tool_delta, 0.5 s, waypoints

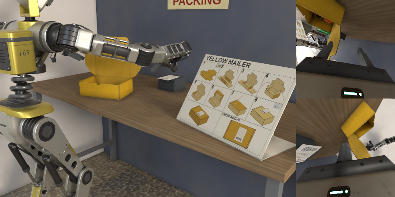R 26 295 1510, -72 57 38, -66 -40 -64, 0. L -402 265 1715, 88 48 -7, 2 10 99, 76. Base. Camera 438, 0 29 96, 100 1 0

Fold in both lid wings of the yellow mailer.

R451512512493468444501 L484525501516475518503 B500500500
